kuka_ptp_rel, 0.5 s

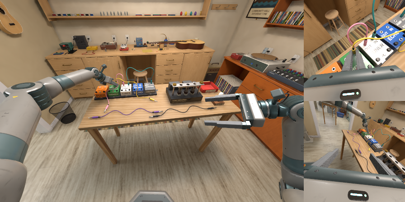R joints 16 43 19 133 -77 87 -28, 460 -249 239, 35 84 -42, 94 -32 13, 128. L joints 85 38 -97 54 100 -39 -11, 915 345 80, 61 -26 -74, -40 -92 0, 13. Torso joints 666. Camera 136 1 579, 75 2 -66, 2 -100 0

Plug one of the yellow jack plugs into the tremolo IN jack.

R: PTP_REL {A1 -0.59, A2 0.06, A3 0.88, A4 0.67, A5 0.40, A6 -0.01, A7 0.11}
L: PTP_REL {A1 1.07, A2 1.10, A3 -0.07, A4 2.32, A5 -1.29, A6 -0.44, A7 1.89}
L: GRIP(0.4)
SET_torso({t1 0.9})
